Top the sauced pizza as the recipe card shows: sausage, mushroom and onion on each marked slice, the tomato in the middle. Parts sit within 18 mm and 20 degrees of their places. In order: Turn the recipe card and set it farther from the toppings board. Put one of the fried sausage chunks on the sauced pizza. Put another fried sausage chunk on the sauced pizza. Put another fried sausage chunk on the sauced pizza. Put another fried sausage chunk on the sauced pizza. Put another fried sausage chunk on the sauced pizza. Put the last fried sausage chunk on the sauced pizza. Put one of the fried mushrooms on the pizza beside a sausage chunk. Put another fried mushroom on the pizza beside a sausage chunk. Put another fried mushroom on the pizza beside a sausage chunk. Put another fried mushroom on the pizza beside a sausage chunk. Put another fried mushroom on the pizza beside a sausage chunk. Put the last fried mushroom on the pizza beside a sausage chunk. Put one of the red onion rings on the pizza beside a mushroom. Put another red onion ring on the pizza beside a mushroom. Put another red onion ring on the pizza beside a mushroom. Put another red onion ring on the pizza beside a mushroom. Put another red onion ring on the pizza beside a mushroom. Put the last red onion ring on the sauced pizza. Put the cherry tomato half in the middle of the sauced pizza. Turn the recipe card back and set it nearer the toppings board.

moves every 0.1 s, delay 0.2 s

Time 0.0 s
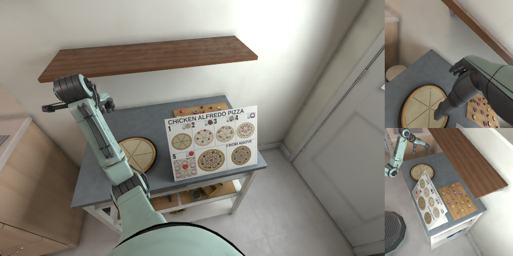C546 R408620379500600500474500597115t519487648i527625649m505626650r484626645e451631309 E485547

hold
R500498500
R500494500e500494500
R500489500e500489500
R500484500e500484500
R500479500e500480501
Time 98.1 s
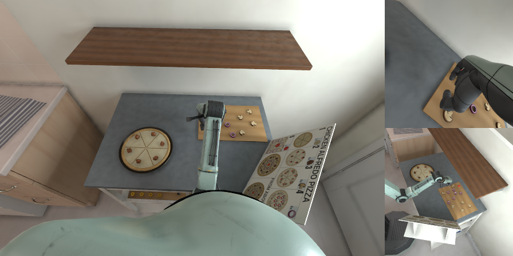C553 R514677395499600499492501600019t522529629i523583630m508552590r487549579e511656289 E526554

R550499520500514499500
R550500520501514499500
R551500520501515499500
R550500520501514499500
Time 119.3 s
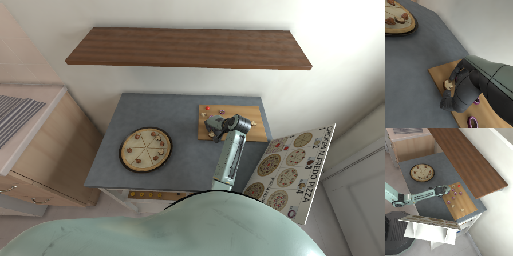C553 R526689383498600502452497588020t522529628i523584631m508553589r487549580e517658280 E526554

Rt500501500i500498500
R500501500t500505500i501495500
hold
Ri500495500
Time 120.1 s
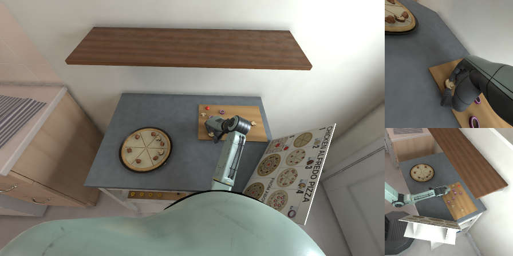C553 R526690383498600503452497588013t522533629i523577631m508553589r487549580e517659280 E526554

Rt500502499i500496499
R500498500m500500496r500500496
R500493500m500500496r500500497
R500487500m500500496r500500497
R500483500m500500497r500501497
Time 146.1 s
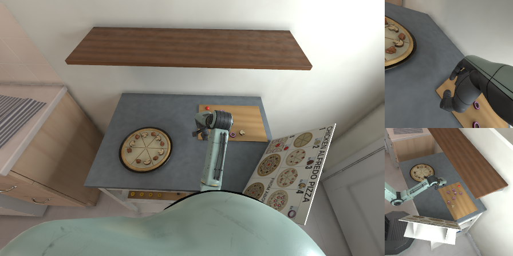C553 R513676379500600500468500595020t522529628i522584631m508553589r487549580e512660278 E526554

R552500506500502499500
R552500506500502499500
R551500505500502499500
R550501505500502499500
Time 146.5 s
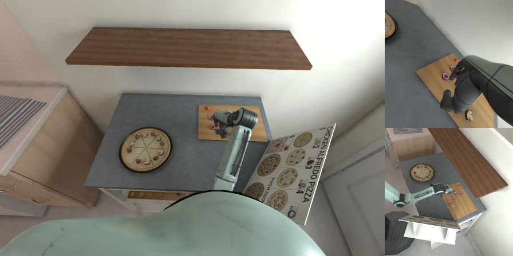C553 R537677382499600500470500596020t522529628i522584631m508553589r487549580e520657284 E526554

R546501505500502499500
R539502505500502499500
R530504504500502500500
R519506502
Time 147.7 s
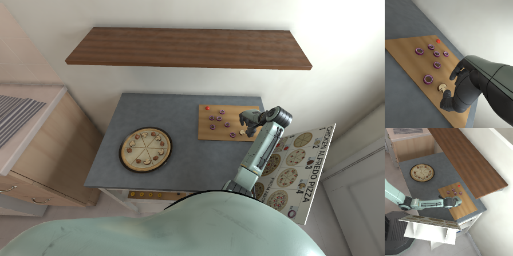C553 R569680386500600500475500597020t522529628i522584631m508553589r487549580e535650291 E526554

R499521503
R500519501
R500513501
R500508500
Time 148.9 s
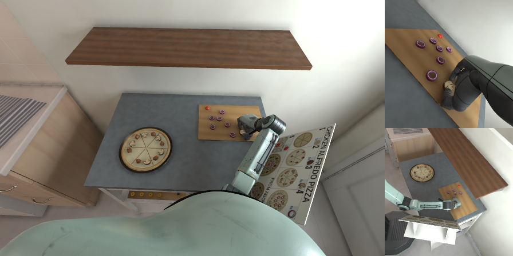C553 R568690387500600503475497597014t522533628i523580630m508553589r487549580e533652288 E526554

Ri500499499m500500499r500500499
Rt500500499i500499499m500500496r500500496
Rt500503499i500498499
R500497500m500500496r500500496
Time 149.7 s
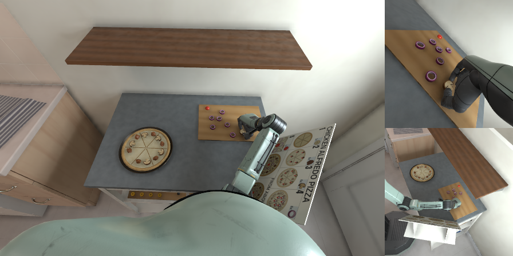C553 R568688387500600503475497597012t522534628i523578630m508553583r487549574e533652288 E526554

R500484500
R500490501
Rt500503499i501496499
R500500500
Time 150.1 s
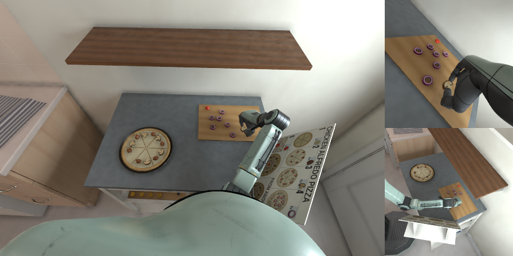C553 R568681387500600503475497597012t523534629i523577630m508553580r487550571e534651290 E526554

hold
hold
R497497499498499500500
R492493499496498500500
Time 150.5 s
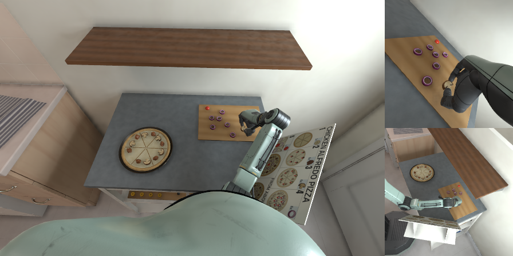C553 R568681387500600503475497597012t523534629i524576630m508553580r487550571e534651290 E526554

R483492497497496499500
R474493494499494500500
R463494490500491500500
R455496488500489500500
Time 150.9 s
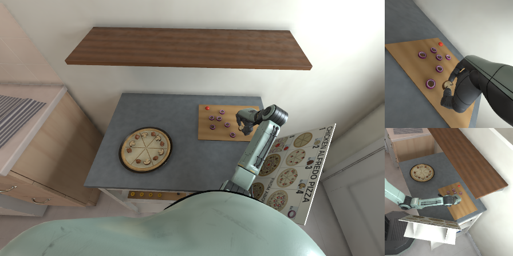C553 R564679386500600500472500596012t523534629i524576630m508553580r487550571e533650291 E526554

R450499487500488500500
R448500487500488501500
R447500487499488501500
R447500487499487501500
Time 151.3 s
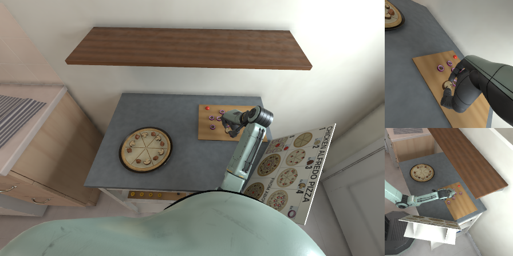C553 R543677381501600500456500590012t523534629i524576630m508553580r487550571e526654287 E526554

R447500487500487501500
R447500487500487501500
R447501486499487501500
R447500486499488501500
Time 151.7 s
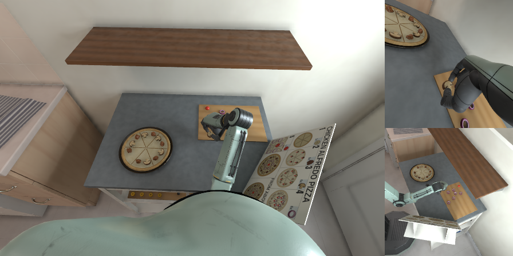C553 R519677375501600500439500580012t523534629i524576630m508553580r487550571e518658282 E526554

R447500487500488501500
R447500487500487501500
R447500487500487501500
R448500487500487501500
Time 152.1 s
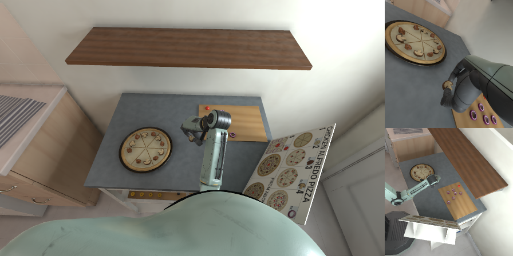C553 R496677369501600500425501567012t523534629i524576630m508553580r487550571e511660278 E526554

R448500487499487501500
R447500487499488501500
R447500487500488501500
R447500487500487502500
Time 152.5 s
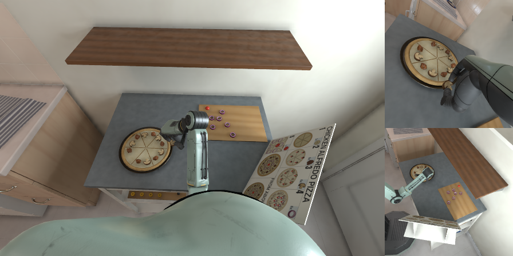C553 R473677363501600500414501551012t523534629i524576630m508553580r487550571e505660277 E526554

R447499487500487502500
R447499487500488501500
R448502487500488501500
R451504488500489501500
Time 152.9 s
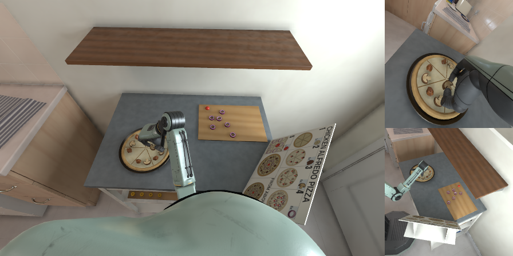C553 R449677357501600500406501533012t523534629i524576630m508553580r487550571e498660278 E526554

R458508490500490501500
R466513492500492501500
R480518496500495501500t500503498i500498500
R492520499
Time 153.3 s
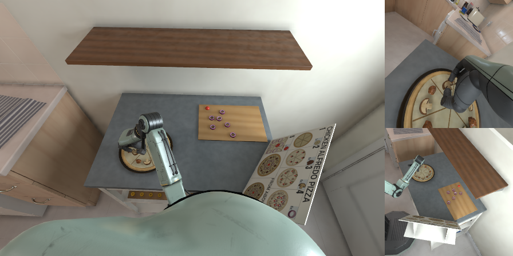C553 R429680351501600500402501517012t523534629i524576630m508553580r487550571e491658280 E526554

R498517500
R500511500t500502499
R501506500t500501500i500499500
R501503500t500499500i500500499
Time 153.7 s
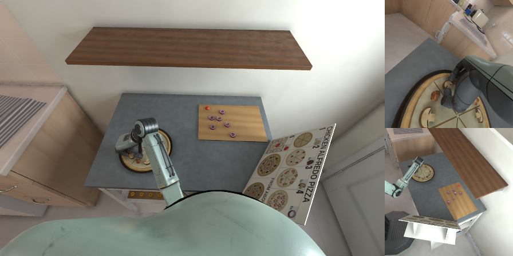C553 R425687351501600500401501514011t523534629i524577631m508553580r487550571e490659279 E526554

R500501501i500501500
Rt500499500
R500500500t500498500i500501500
Rt500496501i500503500
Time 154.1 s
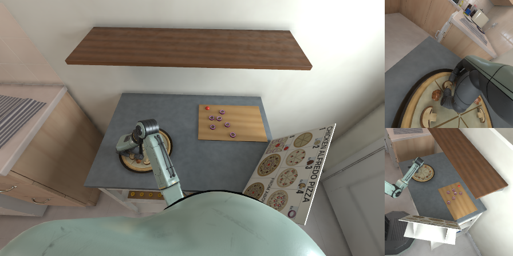C553 R425688351500600500401500514013t523533629i523578631m508553580r487550571e491659278 E526554

Rt500497500
R500499500t500499500i500503500m500500504r500499503
R500495500t500501499m500500506r500499505
R501489500m500500507r500499506
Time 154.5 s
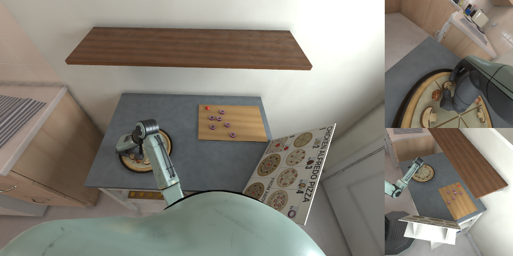C553 R425688351500600500401500515018t523530629i523581631m508553580r487550571e491659278 E526554

R503482502500501500500m500500505r500500505
R508476505500503500500t500499500i499501499r500500503
R522479511500508500500t500498500i499502499m500500502
R536486518500513500500r500500501
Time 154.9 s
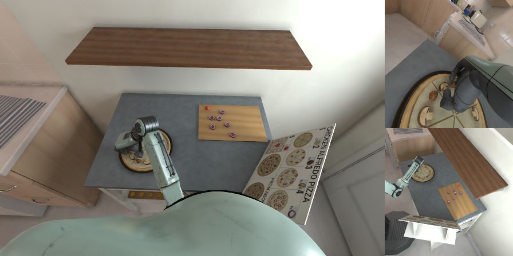C553 R426682351500600500401500516017t522531629i523582631m508553588r487549578e490658279 E526554

R545493523499516500500
R548497525499518500500
R548499525500518500500
R548500524500518499500
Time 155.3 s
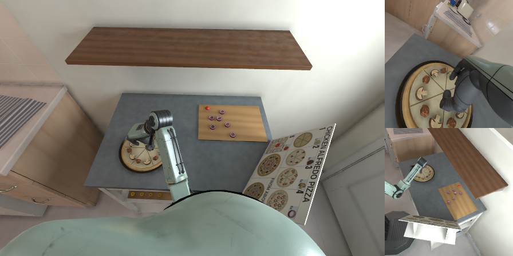C553 R442677360500600500407500536020t522529629i523584630m508553589r487549580e494658281 E526554

R548500524500518499500
R549500525501518499500
R549500525501517499500
R548501525500518499500
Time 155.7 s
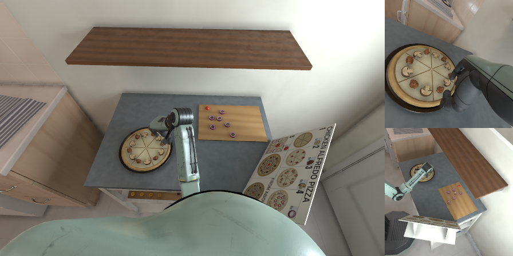C553 R464677371499600499420500560020t522529629i523584630m508553589r487549580e500659281 E526554

R547501525500518499500
R548500525500518499500
R548499525501518499500
R549500525501518499500
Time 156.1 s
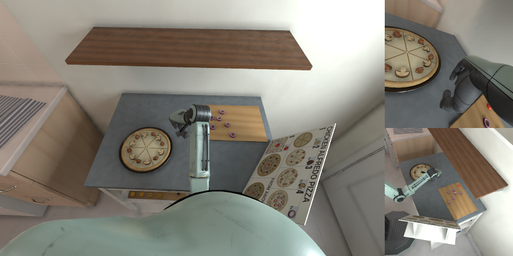C553 R485677382499600499439500579020t522529629i523584630m508553589r487549580e505658284 E526554

R549501525500518499500
R548500526500518499500
R548500526501518499500
R548500525501517499500
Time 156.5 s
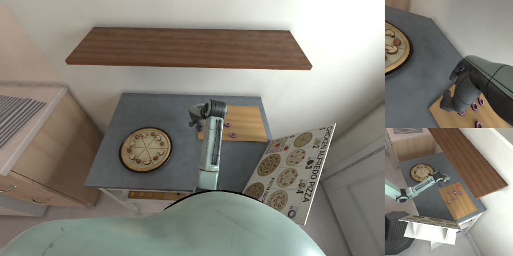C553 R507677393499600499463501593020t522529629i523584630m508553589r487549580e511656289 E526554

R546501524500517499500
R543502522500516499500
R536503519501514498500
R528504515501511498500
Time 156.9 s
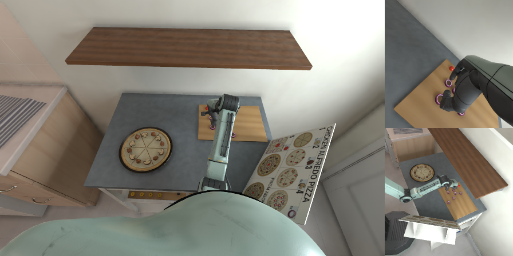C553 R528677403499600499489501599020t522529629i523584630m508553589r487549580e517652296 E526554

R518506510501507499500
R509506506501504499500
R503504503
R501501501
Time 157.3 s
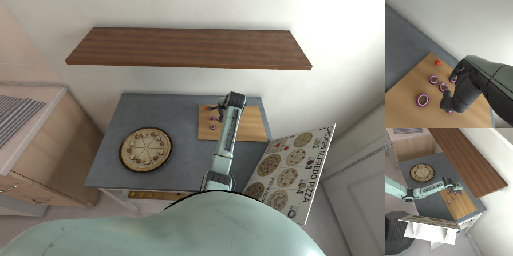C553 R539679409499600499503501600020t522529629i523584630m508553589r487549580e520648300 E526554

hold
hold
R499504501500496500500
R499508503500493500500
R500510504502492500500
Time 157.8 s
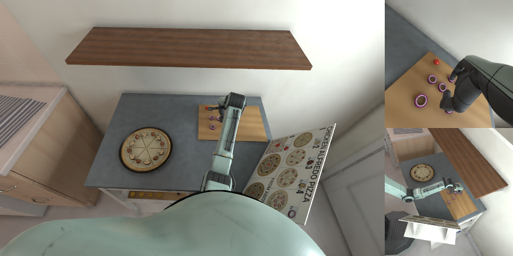C553 R539680409500600500504500600020t522529629i523584630m508553589r487549580e520648300 E526554

R500512504504492500500
R500515502503495501500
R499517500
R499514499
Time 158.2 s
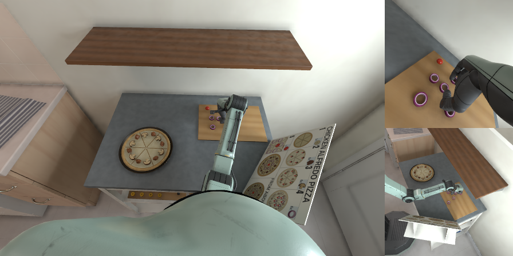C553 R539684411500600502492498600020t522529629i523584630m508553589r487549580e522648300 E526554

R500509500
hold
hold
Rt500501500i500498500
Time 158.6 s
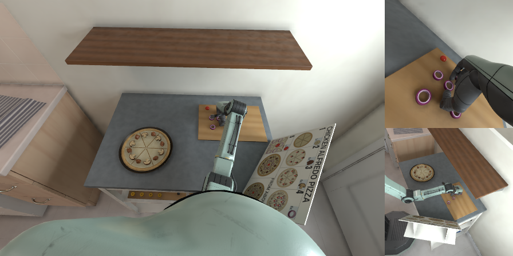C553 R539690411499600503491497600020t522529628i523584630m508553589r487549580e522649299 E526554

Rt500505500i501495500
hold
R500501500i501495500
Rt500498500i499500500
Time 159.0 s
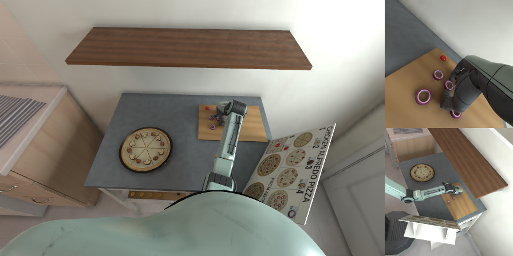C553 R539690411499600503491497600016t523531628i523580630m508553589r487549580e522649299 E526554

Rt500499499i500498499m500500499r500500499
Rt500500499m500499496r500500496
R500497500t500502500i500497499
R500493500i500498500m500500496r500500496
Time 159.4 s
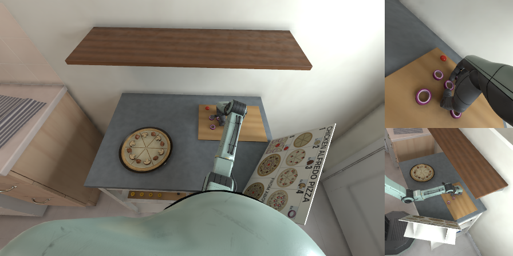C553 R539690411499600503491497600015t523531628i523579630m508553589r487549579e522649299 E526554

R500487500t500502500i500498500m500500496r500500497
R500483500t500502500i500497500m500500496r500500497
R500482500t500502499m500500497r500501497
R500484500t500503499i501496499m500501498
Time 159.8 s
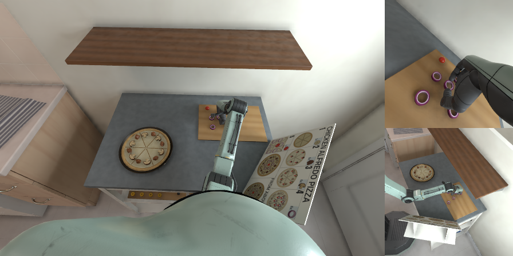C553 R539686411499600504491496600013t523533628i523578630m508552583r487549574e522649299 E526554

R500490500
hold
hold
R498496500498500500500
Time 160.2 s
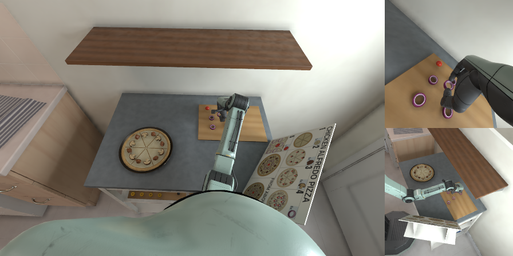C553 R539681411499600503491497600013t523533628i524578631m508553581r487550572e522648301 E526554

R494493499496500499500
R486492495
R477493491499501500500
R468495487
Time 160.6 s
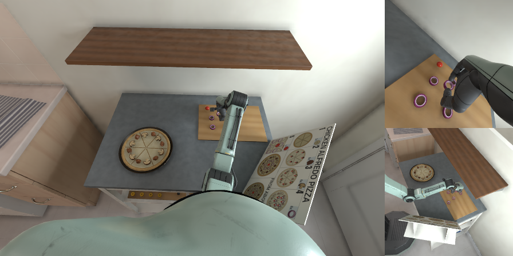C553 R537679411500600500491500600013t523533628i524578631m508553580r487550572e522647302 E526554

R460496484500501500500
R455499482500502500500
R453500481
R452500481499501500500
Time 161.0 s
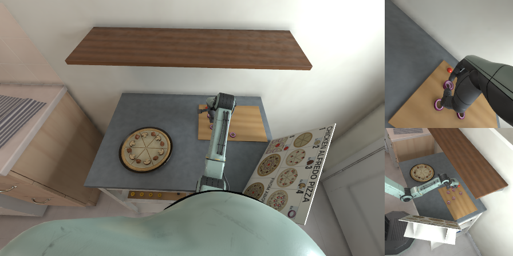C553 R522677404500600500493500600013t523533628i524578631m508553580r487550572e515651297 E526554

R452500481499502500500
R452500481
R452500481500501501500
R452500481500502501500
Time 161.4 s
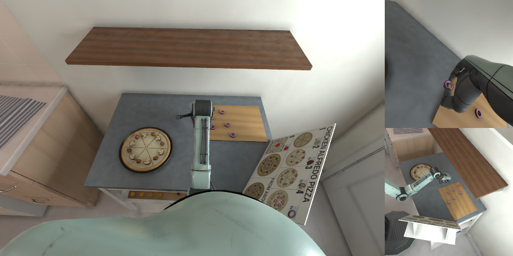C553 R500677396501600500496500600013t523533628i524578631m508553580r487550572e506656289 E526554

R452500481
R452501481499501500500
R452500481499501500500
R452500481499502500500
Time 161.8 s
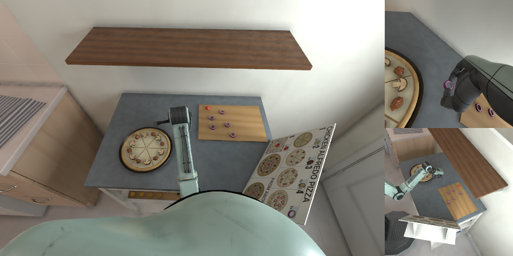C553 R479677387500600501498499600013t523533628i524578631m508553580r487550572e499658282 E526554

R452500481
R452500481500501501500
R453501481500501501500
R455503482500501500500
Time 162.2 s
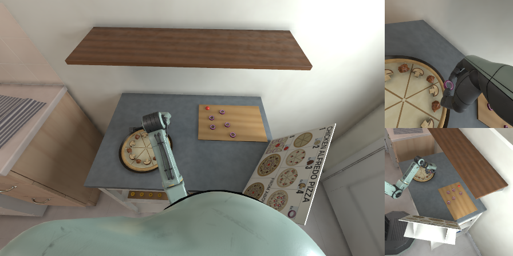C553 R457677379501600500501500600013t523533628i524578631m508553580r487550572e493659279 E526554

R457505483500502500500
R463509485499501501500
R472514489
R485518494
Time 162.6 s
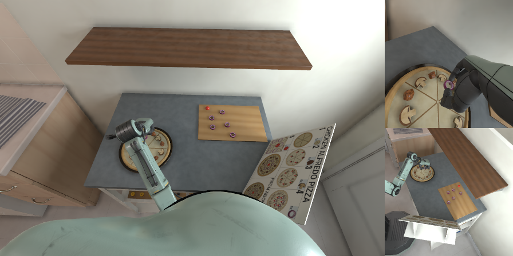C553 R438678371501600500503500600013t523533628i524578631m508553580r487550572e486658277 E526554

R495519498
R500515499
R500510500500501500500t500502500i500497499
R500505500t500501500i500499500
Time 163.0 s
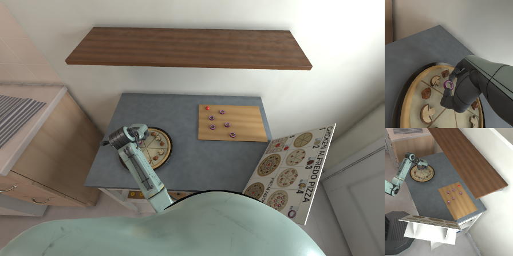C553 R432686368500600499503501600013t523533628i524578631m508553580r487550572e484659275 E526554

R500502500t500499500i500501500
hold
Rt500499500i500501500
Rt500499500i500501500
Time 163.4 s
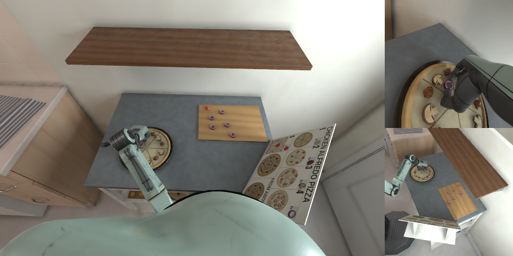C553 R432688368500600500504500600014t523533629i523579631m508553580r487550572e485659274 E526554

Rt500497500i500502499
Ri500502499
R500496500i500502500m500500501r500500501
R501490500t500501500m500500504r500499503
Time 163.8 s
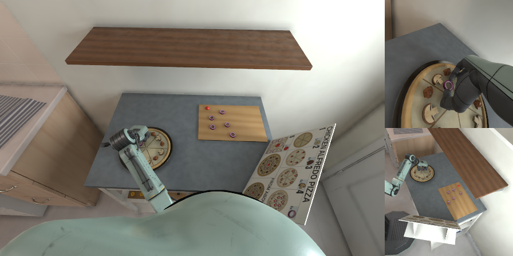C553 R432688368500600500504500600017t523530629i523580630m508553580r487550572e485659274 E526554

R503481502m500499506r500499505
R507477504t500499500i499502500m500500506r500499506
R521480510m500500504
R535485516m500500503r500500503
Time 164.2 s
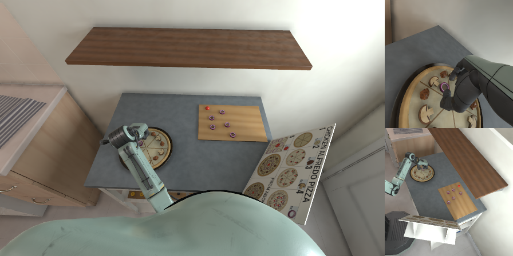C553 R432684369500600500504500600018t523530629i523582631m508552584r487549575e484659275 E526554

R544491521
R547496522
R548499523
R548500523
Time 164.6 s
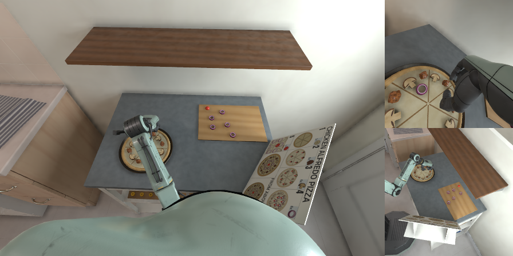C553 R449677376500600499504501600020t522529629i523584631m508552589r487548579e487658278 E526554

R548500523
R548500522501500500500
R548500523
R548500523
